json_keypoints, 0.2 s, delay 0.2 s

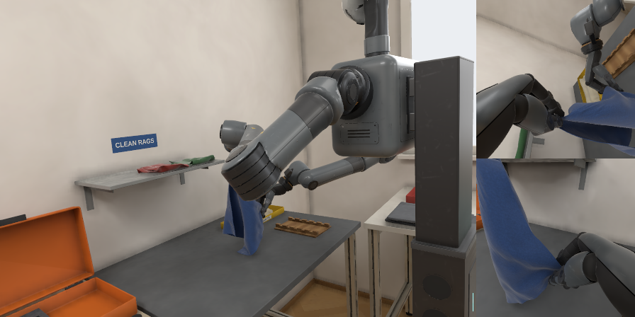R 495 16 125, -4 57 -82, 98 18 7, 0, tips 14 42 124, 24 53 125, 6 52 127, -13 47 121. L 503 128 311, 56 -7 -83, -25 93 -25, 0, tips 14 -41 124, 24 -51 125, 6 -51 126, -13 -48 121. Base. Camera -295 928 502, 69 -71 -13, -72 -69 -8
{"right": {"points": [500.3, -53.2, 223.5, 485.2, 13.9, 124.7, 504.9, 17.5, 126.1], "thumb": [14.1, 42.3, 124.5], "index": [24.0, 52.8, 125.2], "middle": [5.6, 51.7, 126.5], "ring": [-12.6, 47.3, 120.8]}, "left": {"points": [436.0, 136.1, 410.1, 500.5, 136.9, 308.4, 505.6, 118.3, 313.4], "thumb": [14.3, -41.0, 123.6], "index": [23.9, -51.4, 124.6], "middle": [5.6, -51.4, 126.0], "ring": [-12.6, -48.0, 121.2]}, "base": [0.0, 0.0, 0.000]}

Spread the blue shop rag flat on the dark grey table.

{"right": {"points": [510.3, -57.2, 256.5, 502.1, 1.1, 151.5, 522.0, 4.2, 153.6], "thumb": [21.3, 77.6, 107.3], "index": [22.1, 33.7, 116.4], "middle": [5.6, 38.3, 119.5], "ring": [-12.8, 47.2, 120.8]}, "left": {"points": [453.6, 143.2, 414.8, 507.4, 151.6, 307.4, 516.4, 134.5, 312.4], "thumb": [20.9, -72.5, 108.1], "index": [22.0, -33.7, 116.0], "middle": [5.6, -38.7, 119.3], "ring": [-12.2, -48.0, 121.2]}}
